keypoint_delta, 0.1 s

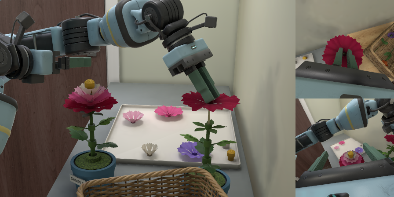R -183 268 954, 56 21 80, 83 -10 -55, 110. L 136 328 896, 50 79 -37, -59 0 -81, 15. Camera 619, 0 35 94, 100 0 0

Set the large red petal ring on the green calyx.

R500500500 L500504500503500504497500496
